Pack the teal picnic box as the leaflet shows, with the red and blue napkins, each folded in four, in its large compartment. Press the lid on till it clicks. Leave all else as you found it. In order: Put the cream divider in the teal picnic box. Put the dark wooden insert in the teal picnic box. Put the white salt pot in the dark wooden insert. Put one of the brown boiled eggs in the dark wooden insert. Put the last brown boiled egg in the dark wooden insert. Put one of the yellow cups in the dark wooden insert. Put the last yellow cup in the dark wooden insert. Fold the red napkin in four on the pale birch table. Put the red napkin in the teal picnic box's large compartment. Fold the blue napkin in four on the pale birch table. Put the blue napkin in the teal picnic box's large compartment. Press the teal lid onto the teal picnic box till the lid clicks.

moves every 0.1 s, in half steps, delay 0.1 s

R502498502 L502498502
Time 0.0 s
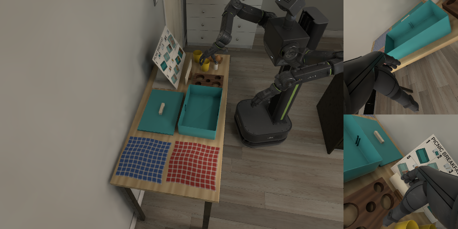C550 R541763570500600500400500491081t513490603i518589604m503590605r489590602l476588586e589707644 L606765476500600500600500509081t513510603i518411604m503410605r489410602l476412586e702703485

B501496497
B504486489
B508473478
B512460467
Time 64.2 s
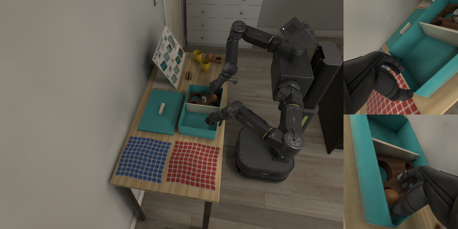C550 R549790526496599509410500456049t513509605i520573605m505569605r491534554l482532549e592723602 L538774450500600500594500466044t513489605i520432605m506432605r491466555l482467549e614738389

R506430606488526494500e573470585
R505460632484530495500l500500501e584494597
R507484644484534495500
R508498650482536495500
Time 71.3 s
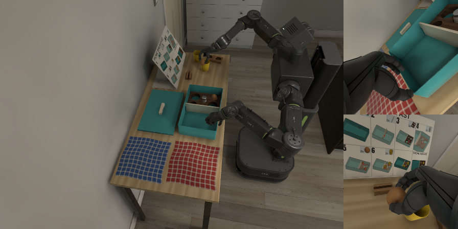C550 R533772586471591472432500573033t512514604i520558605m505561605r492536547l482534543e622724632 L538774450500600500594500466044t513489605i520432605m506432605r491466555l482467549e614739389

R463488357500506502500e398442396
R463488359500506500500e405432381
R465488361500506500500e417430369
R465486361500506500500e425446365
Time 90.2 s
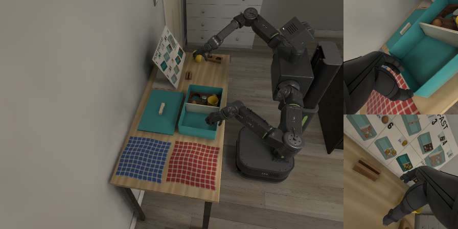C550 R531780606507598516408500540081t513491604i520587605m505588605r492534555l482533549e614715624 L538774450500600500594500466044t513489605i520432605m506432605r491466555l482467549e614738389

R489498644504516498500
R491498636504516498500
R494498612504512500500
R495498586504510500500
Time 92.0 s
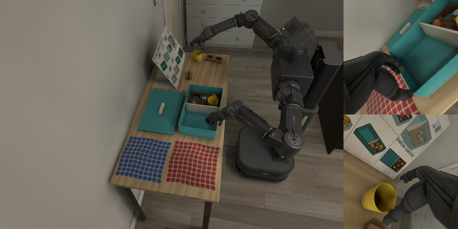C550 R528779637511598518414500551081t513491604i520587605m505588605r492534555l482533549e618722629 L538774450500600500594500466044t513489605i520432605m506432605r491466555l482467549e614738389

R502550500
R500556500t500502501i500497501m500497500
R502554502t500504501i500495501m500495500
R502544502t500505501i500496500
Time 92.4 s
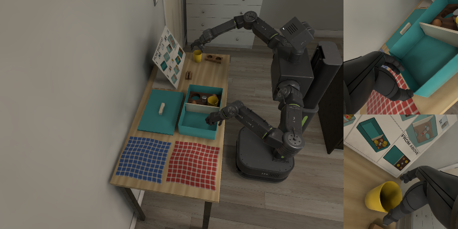C550 R528786637511598518414500551081t513491604i520587605m505588605r492534555l482533549e617725629 L538774450500600500594500466044t513489605i520432605m506432605r491466555l482467549e614738389

R502530500i500497500m500495500
Ri500497499m500495500
Ri500496500m500495500
Rt500496499i501496500m500495500
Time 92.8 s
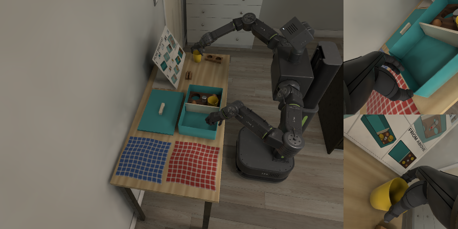C550 R528792638511598518414500551073t513495605i519581606m505581605r492534555l482533549e616727629 L538774450500600500594500466044t513489605i520432605m506432605r491466555l482467549e614738389

Ri501495500m500499500
Rm500501500
Ri500496500
Ri500495500
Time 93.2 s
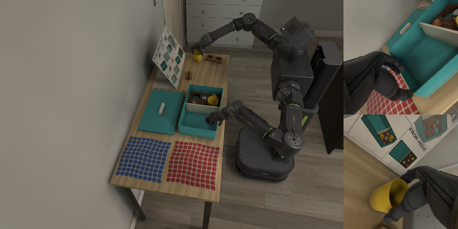C550 R528792637511598518414500551072t513492604i520575605m505579605r492534555l482533549e615727629 L538774450500600500594500466044t513489605i520432605m506432605r491466555l482467549e614738389

Ri500495500
Ri500495500
R502486500t500506502i500499500m500499500
R502466500t500513503i499498500m500496500r500500499
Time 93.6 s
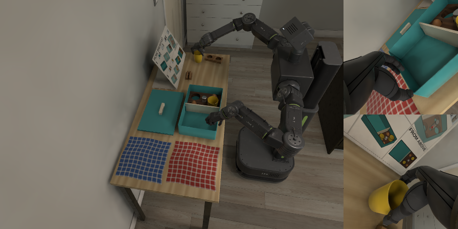C550 R528792637511598518414500551072t513491603i520571605m505580605r492534555l482533549e616727629 L538774450500600500594500466044t513489605i520432605m506432605r491466555l482467549e614738389

R501444484500496500500t500519503i499495500m500493500r500500497l500500498
R498432458500488500500i499490500m500493500l501500498
R495432422500476500500t501513501i499487499
R492444392500468500500t501511501i499486499m500494499r500500498l501501498
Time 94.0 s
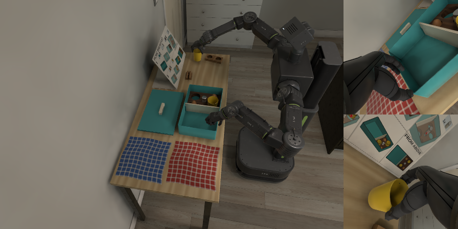C550 R527785635510598518413500549064t512499605i520574605m505576605r492534553l482533548e617724629 L538774450500600500594500466044t513489605i520432605m506432605r491466555l482467549e614738389

R489456372500460500500r500500498l500500498
R489464364500458500500r500500498l500500498
R489466360498456500500
R491468358498456500500i499489499m500497500r500500498l500500498
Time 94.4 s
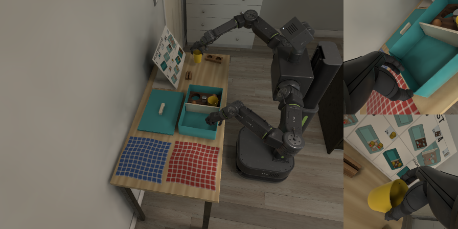C550 R526777617506598520405500531063t512498605i520572605m505574605r492534551l482533546e615720627 L538774450500600500594500466044t513489605i520432605m506432605r491466555l482467549e614738389

R491468358498456500500e467476465
R491468358500456500500
R489468360500456500500r500501498l500501499
R489468360498456500500
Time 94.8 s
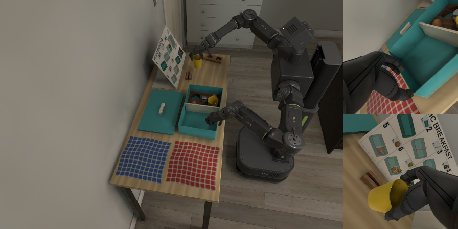C550 R523772594501598521400500507063t512498605i520572605m505575605r492534549l482533544e611717622 L538774450500600500594500466044t513489605i520432605m506432605r491466555l482467549e614738389

R489468360498456500500
R491468360498456500500
R491468360498456500500
R491468360498456500500r499501499l500501499e456486436
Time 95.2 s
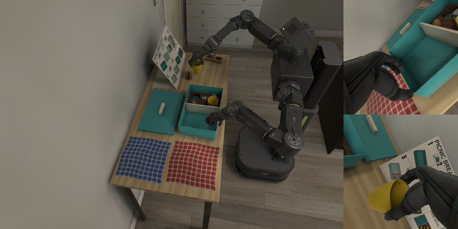C550 R521767572497598521402500483063t512498605i520572605m505575605r492535547l482534543e604714614 L538774450500600500594500466044t513489605i520432605m506432605r491466555l482467549e614738389

R489470360498456500500
R489468362498456502500
R489486366500458502500
R491514374500460502500
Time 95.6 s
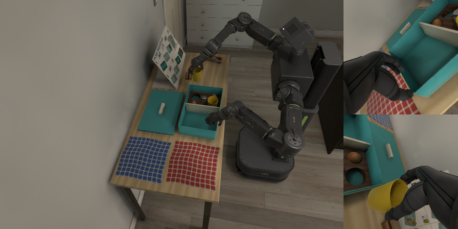C550 R519763549492598519409501459063t512498605i520572605m505575605r491536547l481535542e597712604 L538774450500600500594500466044t513489605i520432605m506432605r491466555l482467549e614739389

R494552400498468500500
R498586436498478500500
R499598470
R502590490
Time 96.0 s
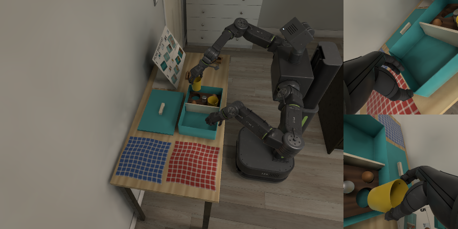C550 R517768531489598517418501443063t512498605i520572605m505575605r491536547l481535542e590716594 L538774450500600500594500466044t513489605i520432605m506432605r491466555l482467549e614739389

R504564498
R504534500
hold
R502504502
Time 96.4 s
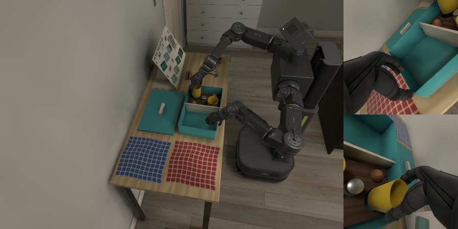C550 R517780530488598517419500441063t512498605i520572605m505575605r491536547l481535542e588722593 L538774450500600500594500466044t513489605i520432605m506432605r491466555l482467549e614739389

Rt502511501
hold
hold
hold
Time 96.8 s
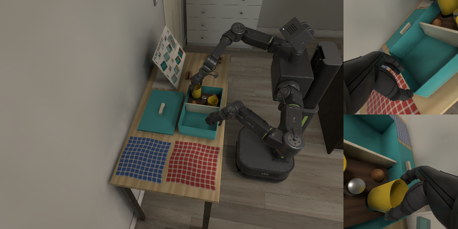C550 R517781530488598517419500441063t513498605i520572605m505574605r491536547l481535542e588722593 L538774450500600500594500466044t513489605i520432605m506432605r491466555l482467549e614739389

hold
R504498504
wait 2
Rt500511502i499489500
hold
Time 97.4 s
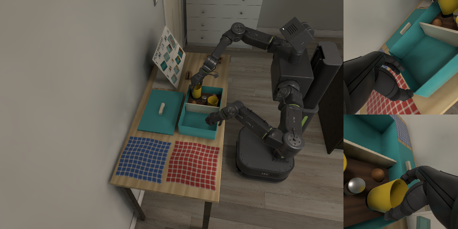C550 R517781530488598517419500441063t513498605i520572605m505574605r491536547l481535542e588722594 L538774450500600500594500466044t513489605i520432605m506432605r491466555l482467549e614739389

hold
R500504498508500508500
R498510496515500513500
R498518494515500513500e493494478
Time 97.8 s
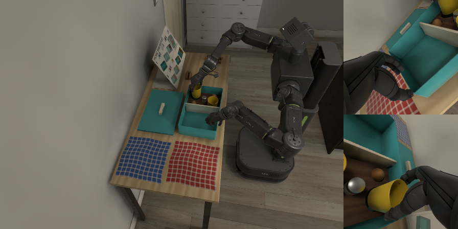C550 R517781530487598517419500441064t513497605i520572606m505574605r491536547l481535542e588722594 L538774450500600500594500466044t513489605i520432605m506432605r491466555l482467549e614739389

R500524496e493500482
R502528500
R504534502
R504536502
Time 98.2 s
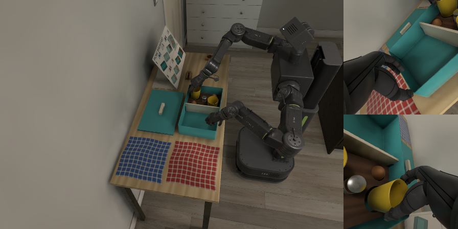C550 R516785529482595524419499441064t513497605i520572606m505574605r491536547l481535542e587722591 L538774450500600500594500466044t513489605i520432605m506432605r491466555l482467549e614739389

R504534500
R502524500t499512501
hold
R502504502
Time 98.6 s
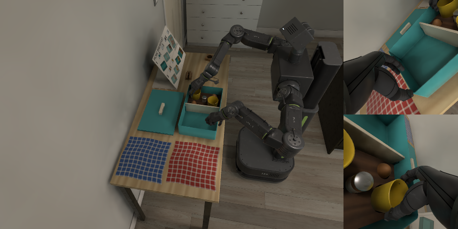C550 R517790529482595524419499441064t513497605i520572606m505574605r491536547l481535542e587725590 L538774450500600500594500466044t513489605i520432605m506432605r491466555l482467549e614739389

hold
hold
R502498502t501505501i499494500m500499500
R502496502t501500500i500499500m500499500
Rt500499500i500501500m500501500
